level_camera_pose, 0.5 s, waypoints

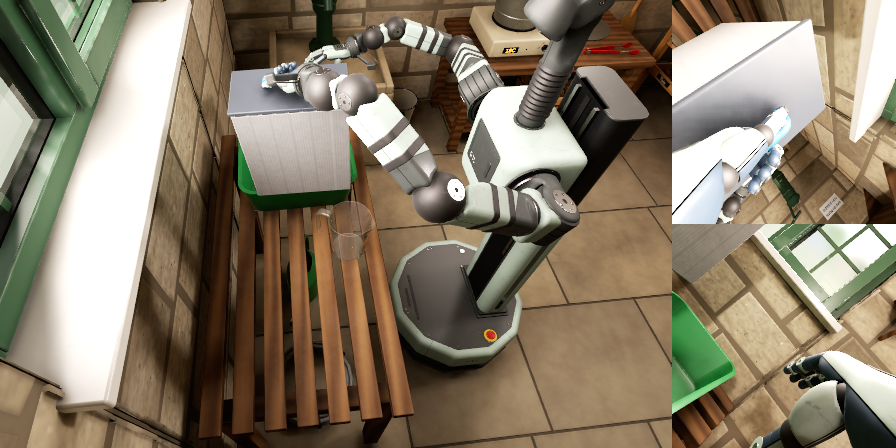R -45 803 1167, -55 82 -17, -79 -57 -24, 81, tips 12 -10 103, 18 89 104, 3 89 105, -11 90 102. L -115 493 782, -42 -30 86, 16 -95 -25, 0, tips 57 -79 66, 19 -50 74, 4 -46 73, -10 -44 71. Camera 1041, 1 81 58, 100 -1 0
R489701542445582483421443476081t500500500i500500500m500500500r500500500 L471623446458470586516405475000t500500500i500500500m500500500r500500500

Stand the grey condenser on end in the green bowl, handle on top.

R489701542445582483422443476080i500499500 L467628479456471585514404474000t497499501i500502499
